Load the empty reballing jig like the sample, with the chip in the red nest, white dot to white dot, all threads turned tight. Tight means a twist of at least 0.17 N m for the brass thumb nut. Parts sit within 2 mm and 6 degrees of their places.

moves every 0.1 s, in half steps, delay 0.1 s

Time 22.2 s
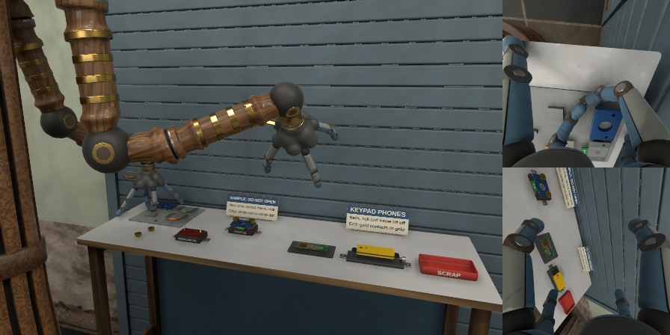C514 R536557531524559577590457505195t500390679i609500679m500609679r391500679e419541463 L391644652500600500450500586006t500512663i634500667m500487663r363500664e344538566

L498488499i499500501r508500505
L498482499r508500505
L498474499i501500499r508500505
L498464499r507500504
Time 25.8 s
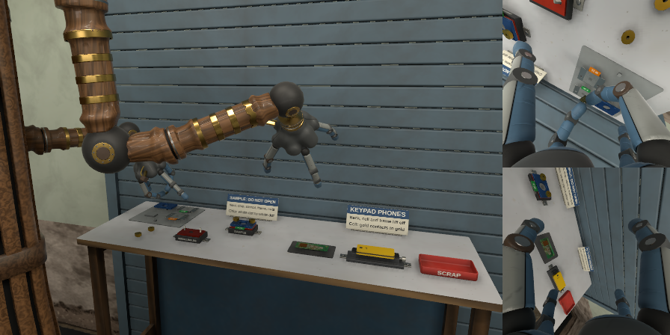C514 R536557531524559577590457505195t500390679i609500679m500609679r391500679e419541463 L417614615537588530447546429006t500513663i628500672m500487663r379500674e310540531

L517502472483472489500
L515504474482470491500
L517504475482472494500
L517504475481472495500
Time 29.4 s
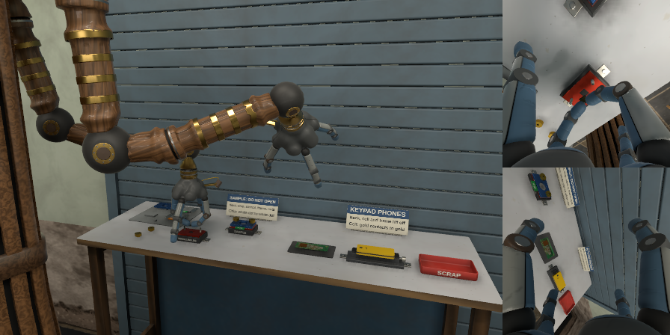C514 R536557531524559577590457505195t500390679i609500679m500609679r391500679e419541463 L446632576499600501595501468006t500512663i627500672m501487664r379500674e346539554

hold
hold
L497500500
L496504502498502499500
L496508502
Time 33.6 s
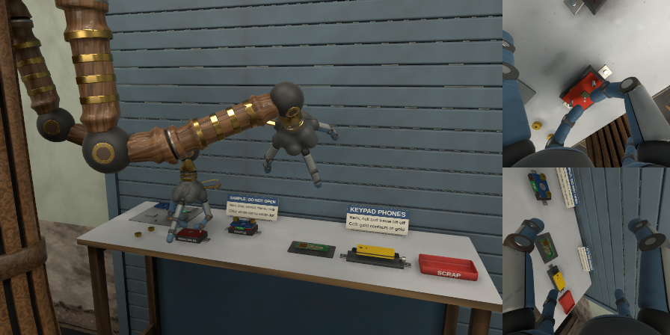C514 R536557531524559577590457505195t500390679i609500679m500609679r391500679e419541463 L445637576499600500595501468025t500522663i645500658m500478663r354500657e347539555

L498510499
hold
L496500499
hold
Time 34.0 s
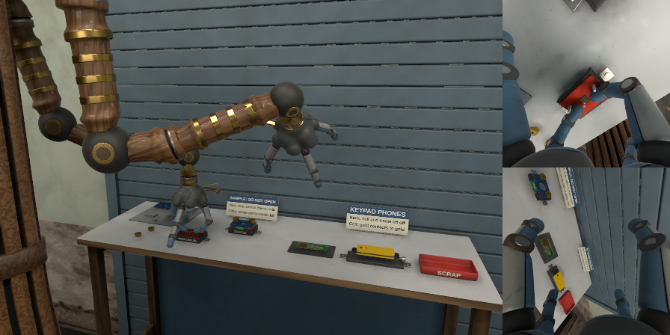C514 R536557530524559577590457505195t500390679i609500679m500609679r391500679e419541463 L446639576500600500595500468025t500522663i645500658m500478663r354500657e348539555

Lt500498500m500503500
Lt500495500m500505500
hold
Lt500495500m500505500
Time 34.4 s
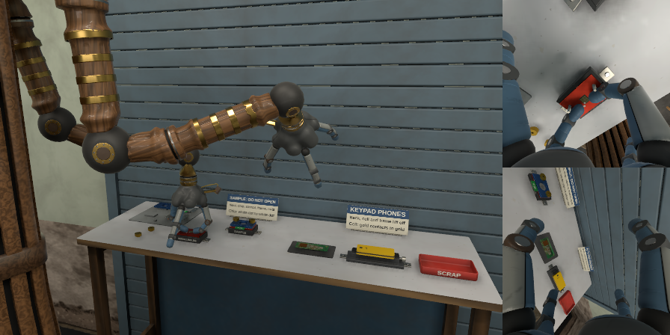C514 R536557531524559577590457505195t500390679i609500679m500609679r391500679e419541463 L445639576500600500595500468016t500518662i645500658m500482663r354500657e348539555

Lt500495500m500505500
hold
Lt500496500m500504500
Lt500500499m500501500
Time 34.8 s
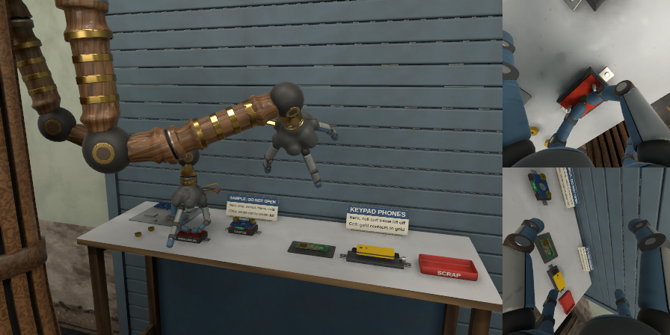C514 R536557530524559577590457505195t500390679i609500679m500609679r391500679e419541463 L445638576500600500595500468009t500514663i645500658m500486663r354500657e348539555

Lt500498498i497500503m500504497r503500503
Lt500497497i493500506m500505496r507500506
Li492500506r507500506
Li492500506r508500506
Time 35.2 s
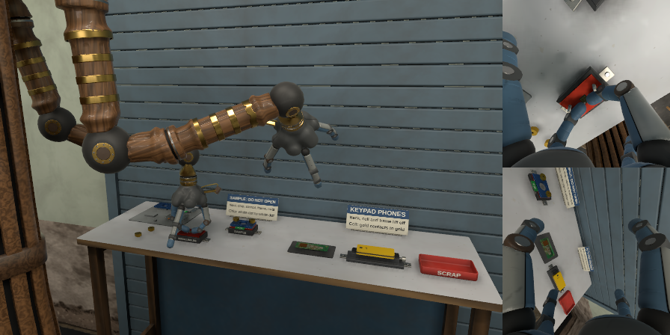C514 R536557531524559577590457505195t500390679i609500679m500609679r391500679e419541463 L445639576500600500595500468009t500514663i640500663m500486663r359500662e348539555

Li492500506r508500506
L497494500i492500505r508500506
L497488500i492500505r508500505
L498484499i492500505r507500504
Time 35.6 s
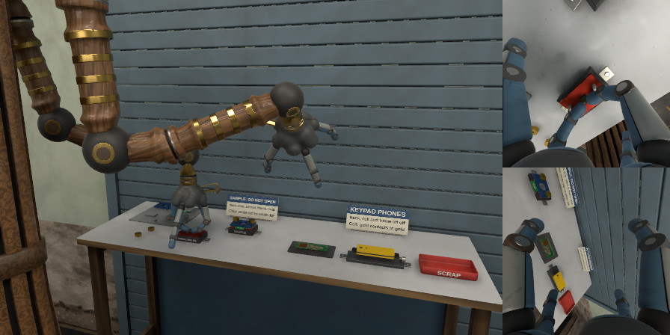C514 R536557531524559577590457505195t500390679i609500679m500609679r391500679e419541463 L445638576500600500595500468009t500514663i631500669m500486663r367500668e347539555

L498482499i493500504r505500503
L497482500i493500504r506500503
L497482500r506500503
L497486500
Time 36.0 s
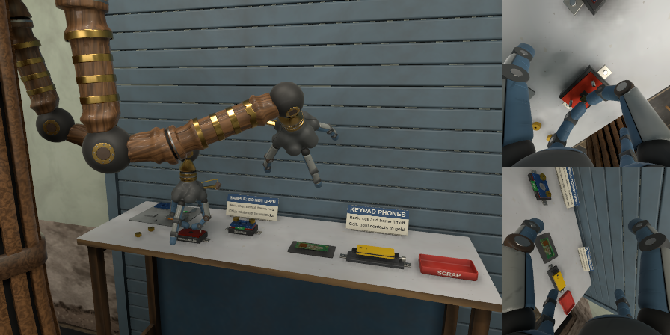C514 R536557531524559577590457505195t500390679i609500679m500609679r391500679e419541463 L446634576500600500595500468009t500514663i622500674m500486663r376500673e346539554

L497490500
L497492500
hold
hold
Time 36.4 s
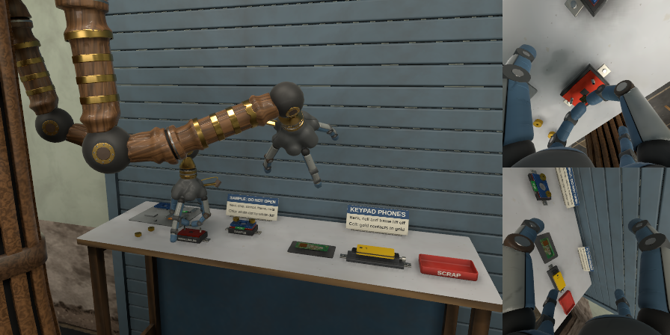C514 R536557531524559577590457505195t500390679i609500679m500609679r391500679e419541463 L445632576500600500595500468009t500514663i621500674m500486663r378500674e346539554

hold
L497502500
L497504500
L497508500
L498512499
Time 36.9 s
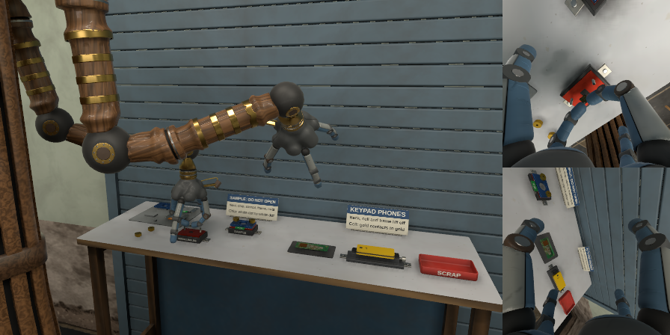C514 R536557531524559577590457505195t500390679i609500679m500609679r391500679e419541463 L445633576500600500595500468009t500514663i621500674m500486663r378500674e346539554

L498516499
L497516500
L497514500
L497514500
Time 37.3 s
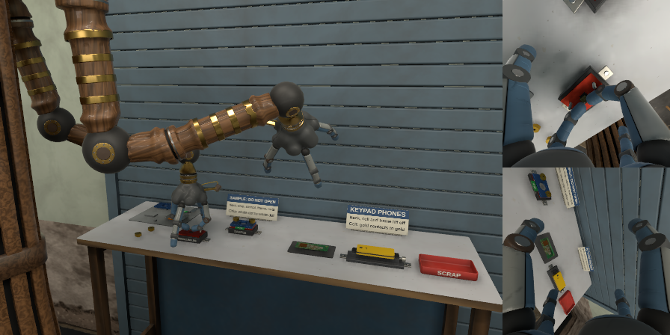C514 R536557531524559577590457505195t500390679i609500679m500609679r391500679e419541463 L446637576500600500595500468009t500514663i621500674m500486663r378500674e347539554

hold
hold
hold
Lt500497498m500504497
Lt500499499m500501499
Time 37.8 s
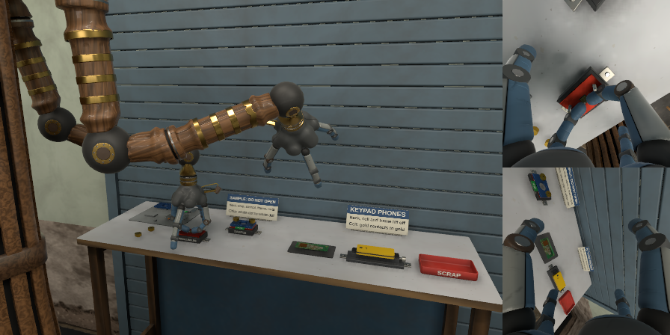C514 R536557531524559577590457505195t500390679i609500679m500609679r391500679e419541463 L445638576500600500595500468009t500514663i621500674m500486663r378500674e347539555

Lt500501500m500499500
Lt500502500m500498500
Lt500503500m500497500
Lt500506500i510500494m500493500r490500494
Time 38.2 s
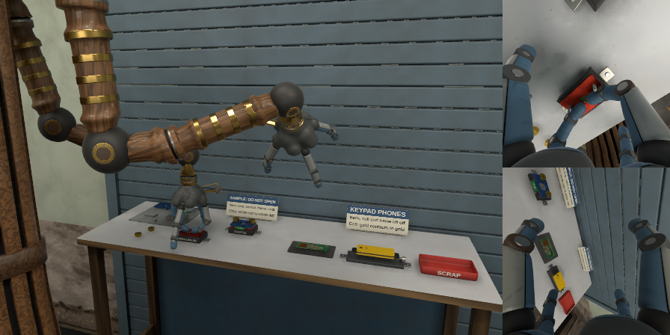C514 R536557531524559577590457505195t500390679i609500679m500609679r391500679e419541463 L445638576500600500595500468012t500516663i621500674m500485663r378500674e347539555

Lt500506500i515500491m500493500r483500490
Li516500490r481500488
Li513500491r487500490
Li510500492r493500494
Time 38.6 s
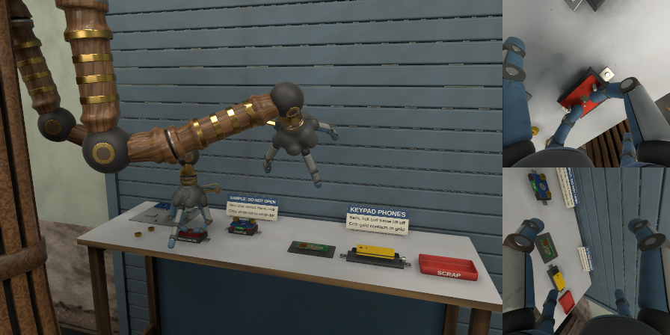C514 R536557531524559577590457505195t500390679i609500679m500609679r391500679e419541463 L445638576500600500595500468024t500522663i638500664m500478662r359500662e347539555

Li507500494r495500496
Li505500496r495500496
L498496499r496500496
L498486499
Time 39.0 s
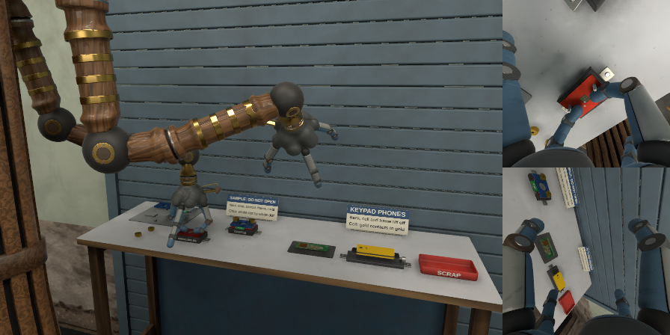C514 R536557531524559577590457505195t500390679i609500679m500609679r391500679e419541463 L446638576500600500595500468025t500522663i646500657m500478663r355500659e347539555

L497476500r498500498
L496466499r496500496
L496458499
L497460500
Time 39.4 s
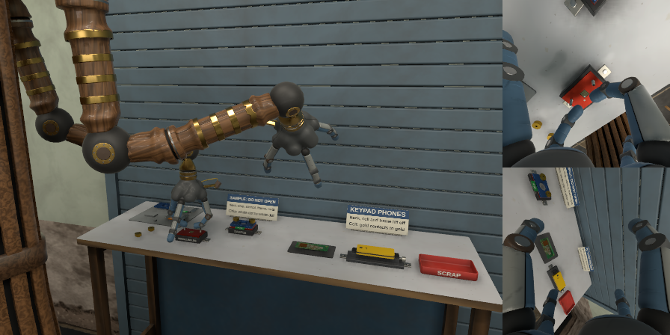C514 R536557531524559577590457505195t500390679i609500679m500609679r391500679e419541463 L445631576500600500595500468025t500522663i646500658m500478663r357500660e345539553

L497468500
L497482500
hold
hold
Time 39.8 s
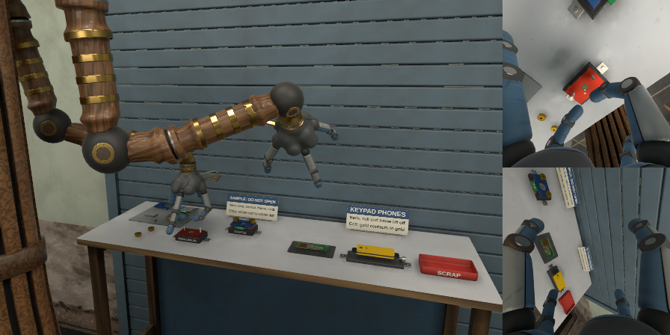C514 R536557531524559577590457505195t500390679i609500679m500609679r391500679e419541463 L445627576500600500595500468025t500522663i646500658m500478663r357500660e345539553

Lt500501501m500499501r497500498
Lt500511508i495500504m500489508r502500501
Lt500535518i484500512m500462519r514500510
Lt500560518i472500517m500437518r526500516
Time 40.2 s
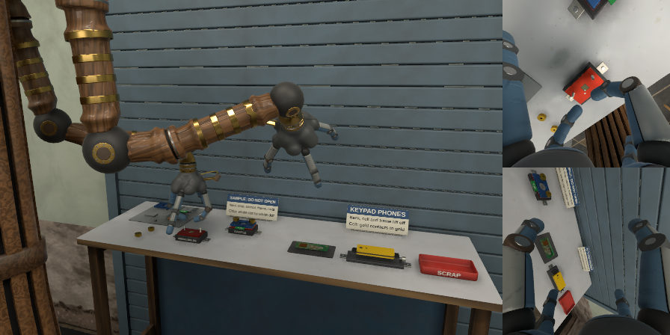C514 R536557531524559577590457505195t500390679i609500679m500609679r391500679e419541463 L445627576500600500595500468050t500535672i640500663m500466672r360500663e345539553

Lt500567509i470500516m500432509r529500516
Lt500552499m500446498r522500510
Lt500530495
hold
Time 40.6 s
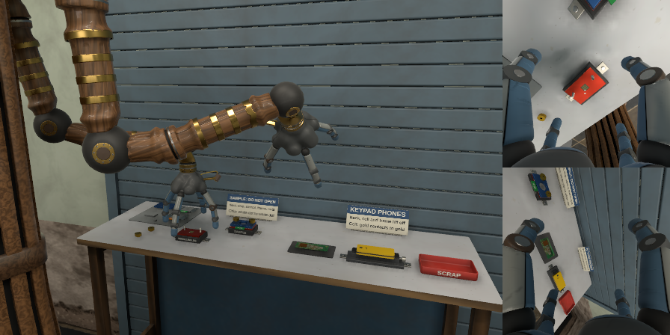C514 R536557531524559577590457505195t500390679i609500679m500609679r391500679e419541463 L445627576500600500595500468192t500606680i611500678m500394680r389500678e345539553

Lr501500501
hold
L498498503t500494500i496500500m500502499r504500500
L494494518502500497500t500488500i490500500m500508500r510500500
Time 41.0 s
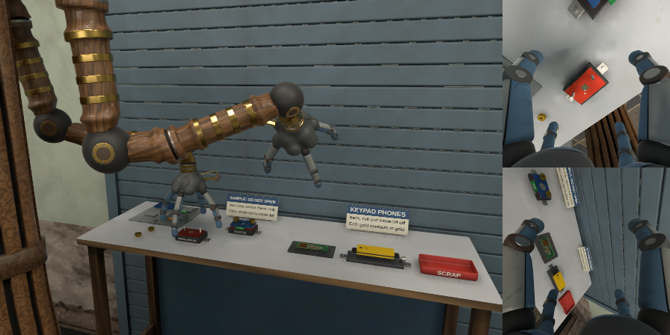C514 R536557531524559577590457505195t500390679i609500679m500609679r391500679e419541463 L445627576500600500595500468196t500610679i610500678m500391679r390500679e345539553

L489488537503500492500t500488500i487500500m500512500r512500500
L483484558505502484500t500491500i488500500m500512500r512500500
L478480577510502477500t500494500i488500500m500511500r511500500
L475482590517500475500t500495500i488500500m500511500r511500500
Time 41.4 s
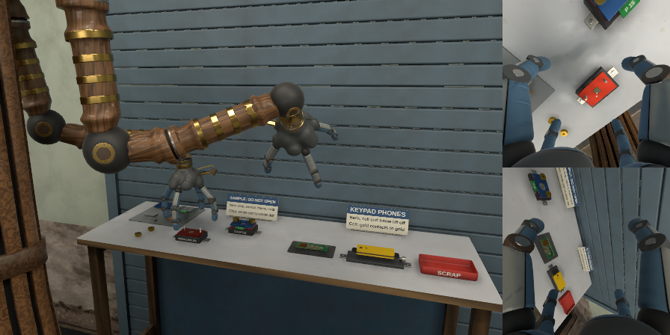C514 R536557531524559577590457505195t500390679i609500679m500609679r391500679e419541463 L444624586509600503594493467172t500596679i596500679m500404679r405500679e341540551

L473484593521500473500t500495500i488500500m500511500r511500500
L474488591527500473500t500494500i488500500m500511500r512500500
L477492591528500474500t500493500i488500500m500511500r512500500
L476496596527500478500t500492500i487500500m500512500r512500500
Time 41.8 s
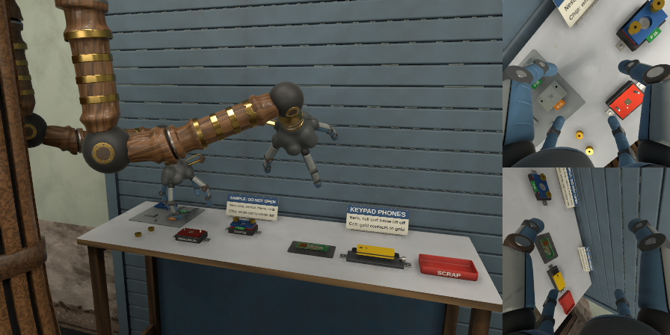C514 R536557531524559577590457505195t500390679i609500679m500609679r391500679e419541463 L439621607528594519591480464152t500589679i581500679m500417679r418500679e330541545

L475496600526500483500t500491500i488500500m500512500r512500500
L478496597520500490500t500491500i488500500m500512500r512500500
L478498590511500496500t500491500i488500500m500512500r512500500
L483500573t500491500i488500500m500512500r512500500
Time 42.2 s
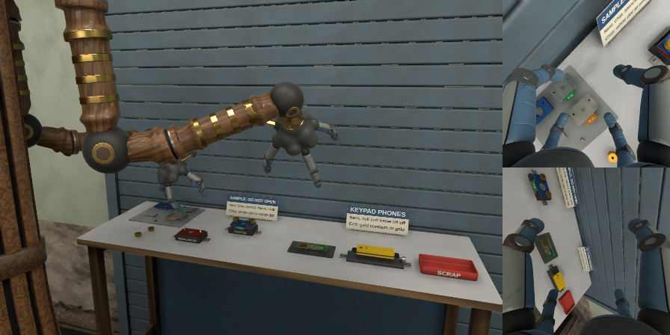C514 R536557530524559577590457505195t500390679i609500679m500609679r391500679e419541463 L435620629537587533589477460127t500578679i566500679m500432679r433500679e327542543

L488498551503500500500t500490500i488500500m500512500r512500500
L493498525t500489500i489500500m500512500r512500500
Lt500488500i495500500m500505500r505500500
Lt500488500i496500500m500506500r505500500
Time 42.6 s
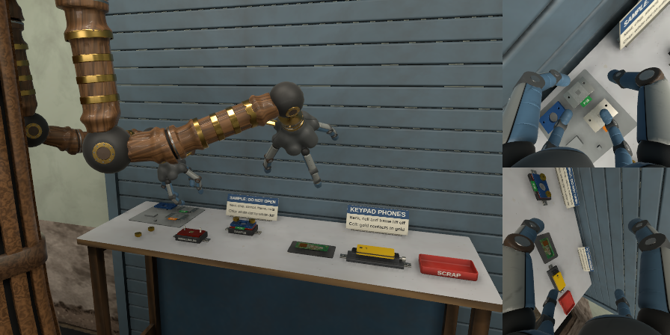C514 R536557531524559577590457505195t500390679i609500679m500609679r391500679e419541463 L433620639538586534589477460097t500563679i552500679m500446679r447500679e329541547

L497498498t500488500
Lt500499499i496500499m500504499r504500499
Lt500497499i491500498m500509498r509500498
L499500502t500496500i499500500m500501500r501500500
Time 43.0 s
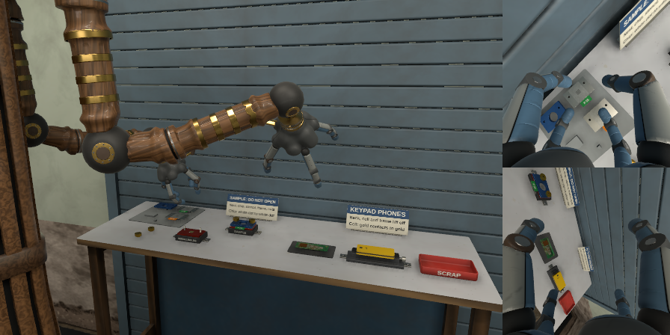C514 R536557531524559577590457505195t500390679i609500679m500609679r391500679e419541463 L433620639538586534589477460085t500555678i548500678m500451678r452500678e329541547

L498506509496500505500t500495500i498500500m500503500r503500500
L496510515493500509500t500500501i504500501m500497501r496500501
L494514521487500513500t500500501i502500500m500499500r499500500
L494518523482500519500t500499501i503500501m500497501r497500501
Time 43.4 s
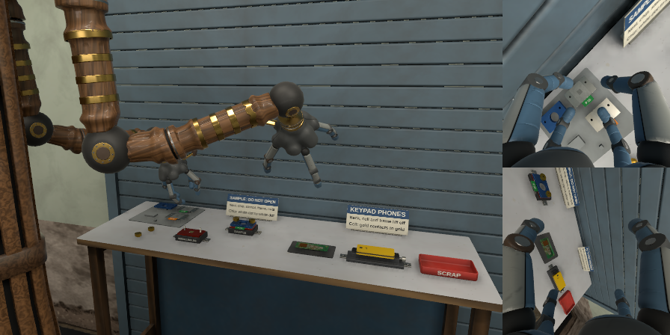C514 R536557531524559577590457505195t500390679i609500679m500609679r391500679e419541463 L432622641533589531590480461080t500551679i548500678m500452679r453500678e332541550

L497522523479500524500t500498500m500498500r498500500
L498524522476500524500
L496524518477498523500
L496522515480498522500
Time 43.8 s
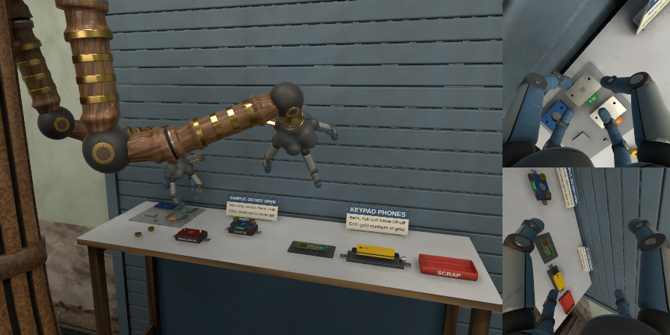C514 R536557531524559577590457505195t500390679i609500679m500609679r391500679e419541463 L432629646515598514593491464080t500550679i550500679m500450679r450500679e346537567

L497522510481500521500
L499522507484500518500
L498524503489500511500
L499526502494500508500
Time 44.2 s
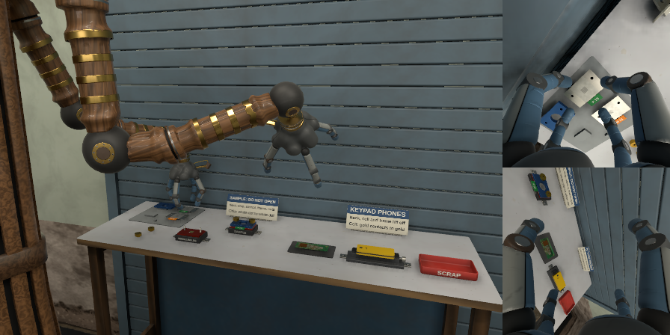C514 R536557531524559577590457505195t500390679i609500679m500609679r391500679e419541463 L431635648502600502593499464080t500550679i550500679m500450679r450500679e357531579

L497524500496500505500
L497516500
L497508498
hold
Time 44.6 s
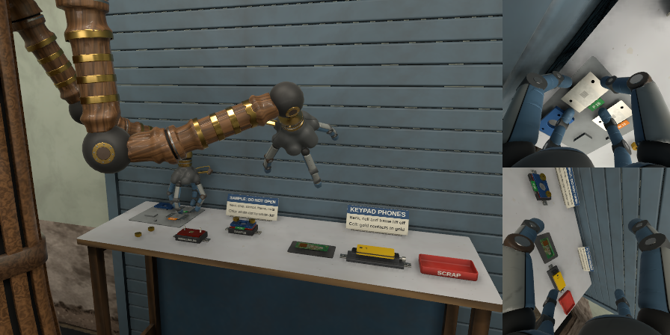C514 R536557531524559577590457505195t500390679i609500679m500609679r391500679e419541463 L431639648500600500593500464080t500550679i550500679m500450679r450500679e360529582

hold
hold
Lt500494500i495500500m500504500r504500500
hold
Lt500499500i495500500m500504500r504500500
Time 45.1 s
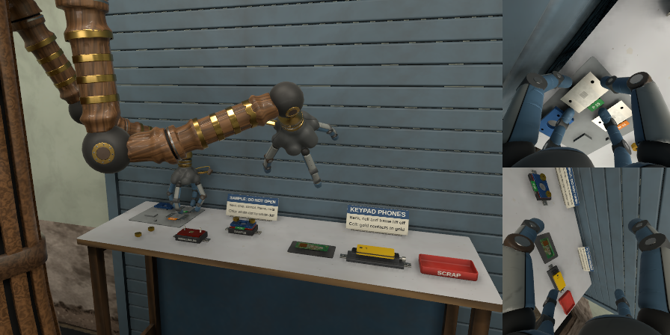C514 R536557531524559577590457505195t500390679i609500679m500609679r391500679e419541463 L431639648500600500593500464079t500549679i549500679m500451679r451500679e360529582

Lt500501499i495500500m500499500r504500500
Li495500500r504500500
L497500500i495500500r504500501
Li495500500r504500500
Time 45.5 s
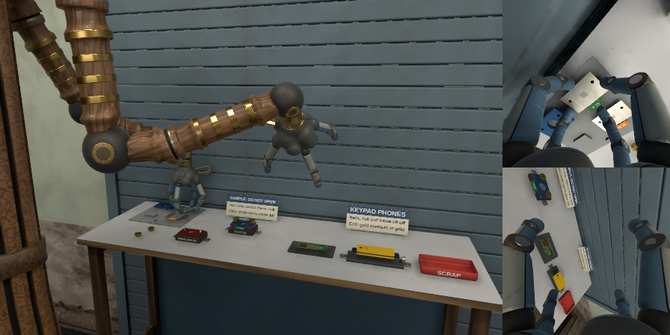C514 R536557531524559577590457505195t500390679i609500679m500609679r391500679e419541463 L431639648500600500593500464078t500549679i542500679m500451679r456500679e360529582

Li495500500r499500500
Li498500499m500501500r503500499
Lt500496499i494500498m500506499r507500498
Lt500495499i493500497m500508498r510500497
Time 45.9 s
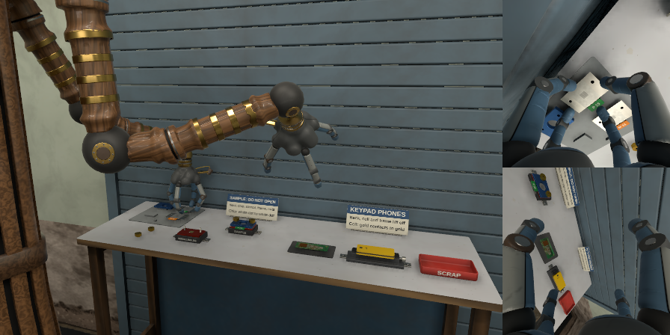C514 R536557531524559577590457505195t500390679i609500679m500609679r391500679e419541463 L431639648500600500593500464077t500548679i538500679m500452679r457500679e360529582

hold
Lt500496499i494500498m500506498r509500497
Lt500497499i495500498m500505499r508500498
L498494499t500496499i494500498m500506498r508500498
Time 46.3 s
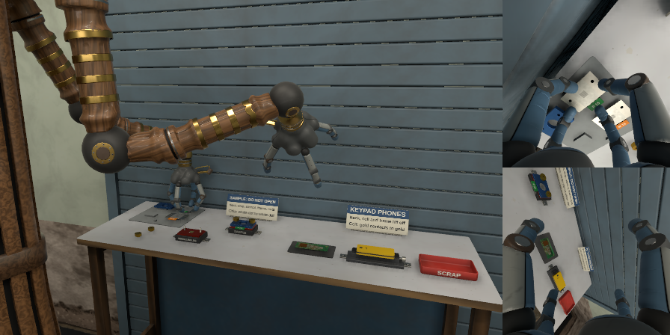C514 R536557530524559577590457505195t500390679i609500679m500609679r391500679e419541463 L431638648500600500593500464067t500543677i535500677m500457678r462500677e360529582

L498478499501500498500i492500498m500507498r509500498
L500456490505500494500t500496499i491499497m500508498r511499497
L501440473510500490500i490499497m500509498
L503436451515500484500m500509497
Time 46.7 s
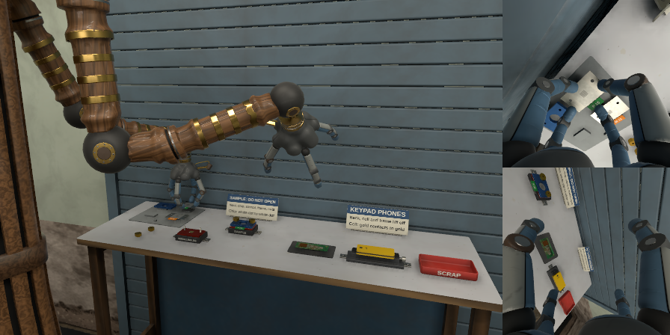C514 R536557531524559577590457505195t500390679i609500679m500609679r391500679e419541463 L432630645504600504593498464065t500542677i535500678m500457678r462500678e353533574

L507440429519498476500
L511452415521498473500
L512466410519500472500i490499496r510499496
L514476407514500473500
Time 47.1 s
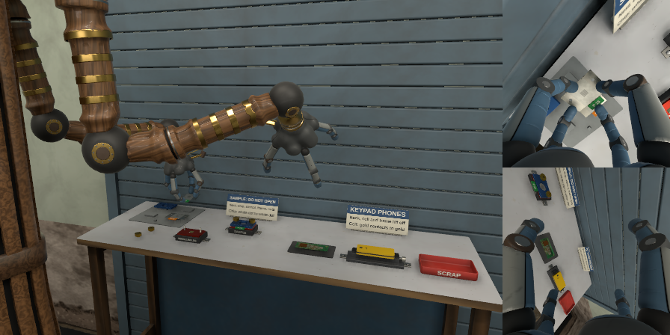C514 R536557530524559577590457505195t500390679i609500679m500609679r391500679e419541463 L435619629523596519592485464060t500538676i535501678m501459678r463501678e336541553

L517482404509500476500
L518488402500500487500
L519492401489502501500
L520498404482502514500
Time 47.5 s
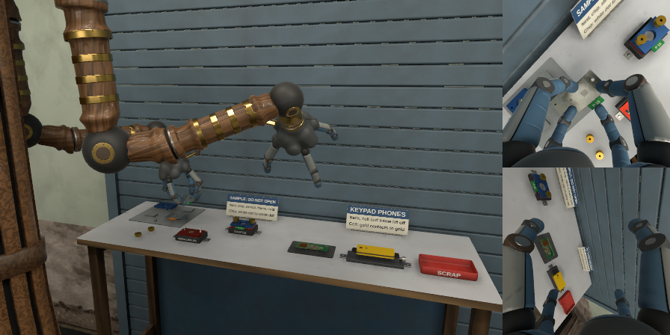C514 R536557530524559577590457505195t500390679i609500679m500609679r391500679e419541463 L438616610532593520590477464060t500538676i535501678m501459677r463501678e327542543

L520502409480500522500
L521506415482500526500
L518514415483500528500
L515520423486500525500
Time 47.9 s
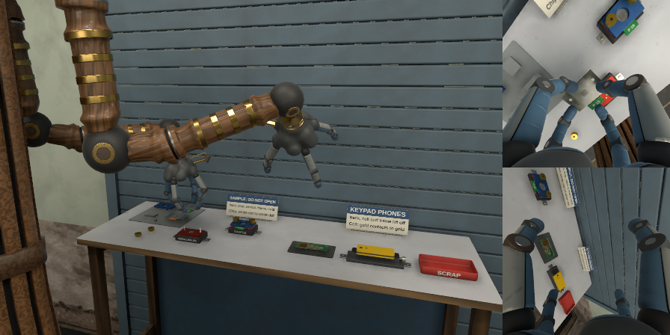C514 R536558531524559577590457505195t500390679i609500679m500609679r391500679e419541463 L443618588513599506594489467060t500538676i535501678m501459677r463501678e335541548

L512524436488500521500
L508530451492500517500
L505534471495500509500
L500530487496500505500
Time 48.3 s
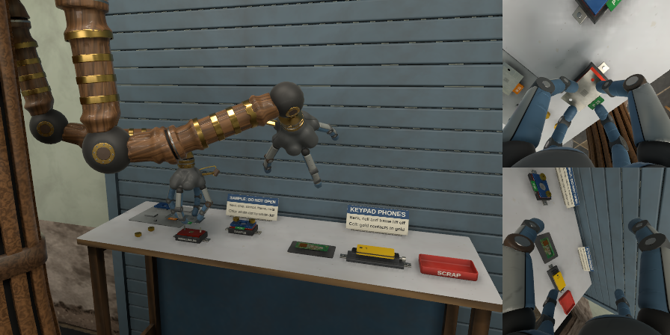C514 R536557530524559577590457505195t500390679i609500679m500609679r391500679e419541463 L445624577501600501594499467060t500538676i535501678m501459677r463502678e343540552

L497522495
L498514499
hold
hold
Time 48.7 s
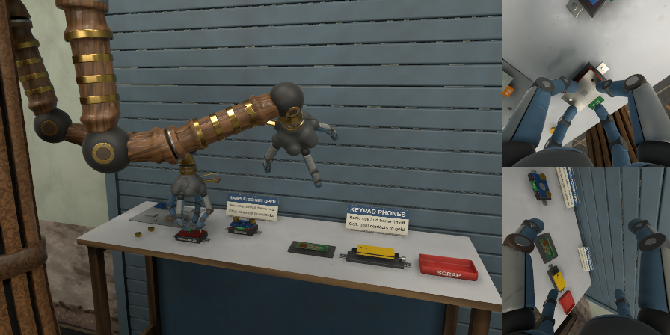C514 R536557531524559577590457505195t500390679i609500679m500609679r391500679e419541463 L445629576500600500594500467060t500538676i535501678m501459677r463502678e345539553

hold
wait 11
L494498498500498500500
L491498495
L492500497
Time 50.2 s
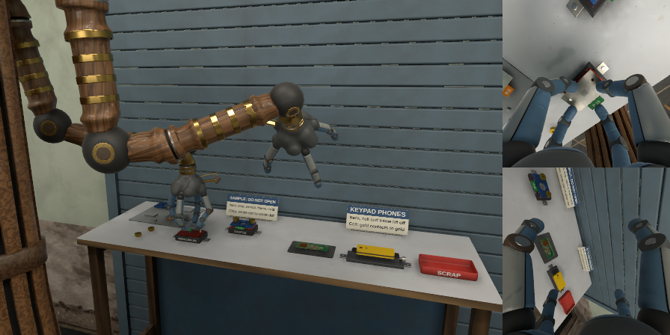C514 R536557531524559577590457505195t500390679i609500679m500609679r391500679e419541463 L445629575500600500595500468060t500538676i535501678m501459677r463502678e345539552

L496504499
L497506500
L497508500
L497510500
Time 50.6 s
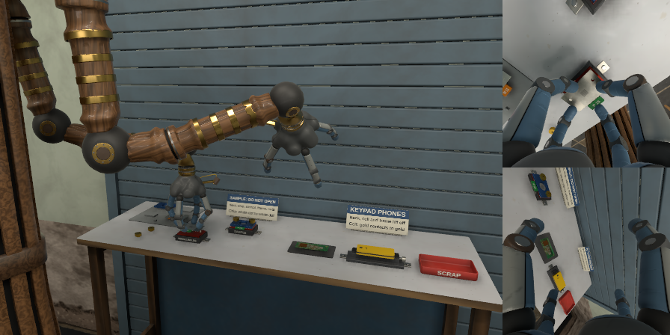C514 R536557531524559577590457505195t500390679i609500679m500609679r391500679e419541463 L444630575500600500595500468060t500538676i535501678m501459677r463502678e345539552

L497510500
hold
hold
hold
hold
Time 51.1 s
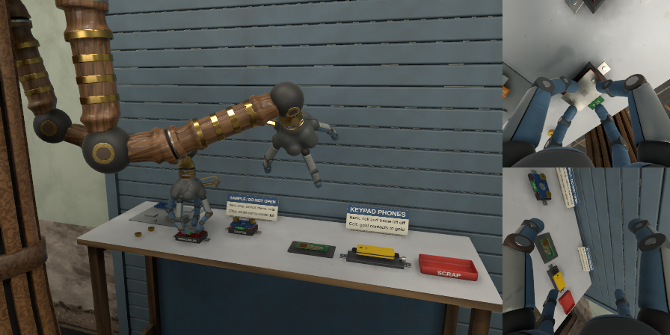C514 R536557531524559577590457505195t500390679i609500679m500609679r391500679e419541463 L445632575500600500595500468060t500538676i535502678m501459677r463502678e345539553

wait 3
L498506499
L498512499
L497512500
L497510500
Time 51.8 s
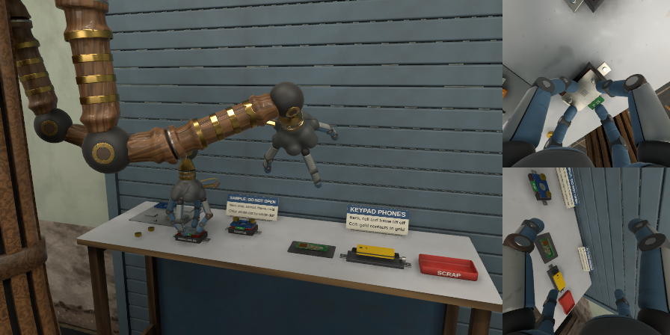C514 R536557531524559577590457505195t500390679i609500679m500609679r391500679e419541463 L445633575500600500595500468060t500538676i535501678m501459677r463502678e345539553

L497506500501500498500
hold
hold
hold
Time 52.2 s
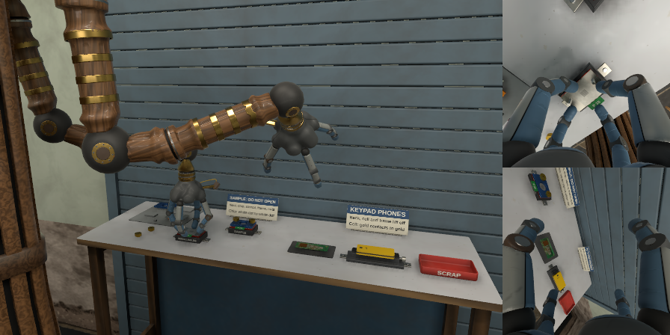C514 R536557530524559577590457505195t500390679i609500679m500609679r391500679e419541463 L445634575501600500595499468060t500538676i535501678m501459678r462501678e345539553

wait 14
Li491499496m499506498r510499497
Lt500503501i498499498m499502499r503499499
Lt500509502i508499500m499495500r494499500
L496498499t500511502i514499501m499491501r488499501
L496484499t500511503i516499502m499490502r487499502
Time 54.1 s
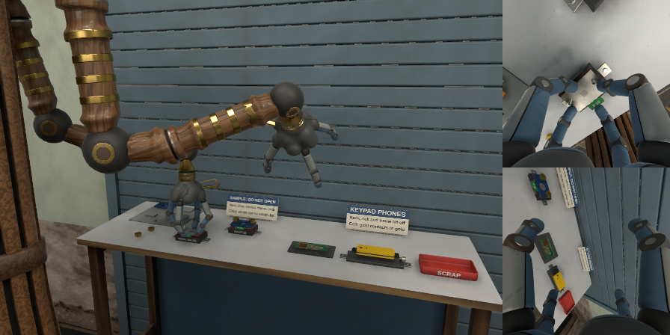C514 R536557531524559577590457505195t500390679i609500679m500609679r391500679e419541463 L445634575500600500595500468066t500543677i538501678m500458677r461501677e345539553

L496468502t500507502i510499501m500494501r491499501
L491450511502500494500t500502500i504500500r497500500
L483440525504500488500t500499500
L469444549508500481500i499500500
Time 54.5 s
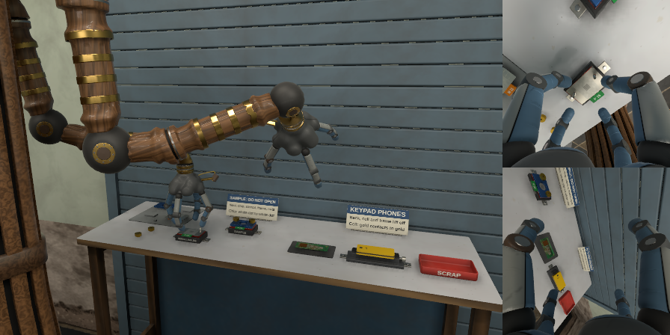C514 R536557531524559577590457505195t500390679i609500679m500609679r391500679e419541463 L443624578505600502595496468082t500551679i550500679m500450679r450500679e339540550

L459456572511502476500t500499500
L454472581515502474500
L455482584519500472500
L453488585523500474500
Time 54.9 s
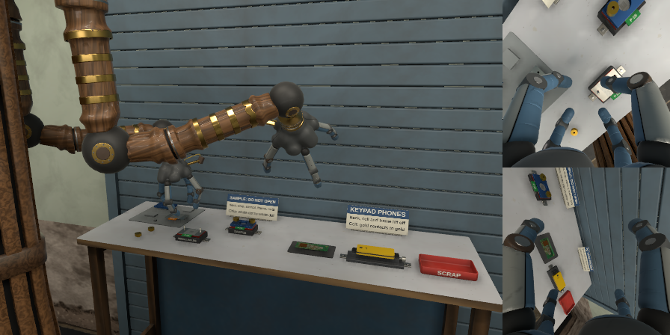C514 R536557530524559577590457505195t500390679i609500679m500609679r391500679e419541463 L436617593522597510592483466081t500550679i550500679m500450679r450500679e328542543

L453492585526500477500
L452494587526498483500
L452496587526498490500
L454500588521498499500
